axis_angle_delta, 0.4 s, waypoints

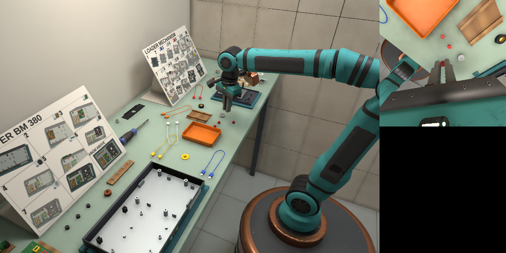R 443 136 939, 0 0 -100, 100 -6 0, 11. Base. Camera -303 898 1613, 64 -49 -59, -60 -80 0

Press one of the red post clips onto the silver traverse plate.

position: 8.3 -15.6 0.4; rotation: -0.96 -0.02 -0.27 0.3; gripper: 0.0
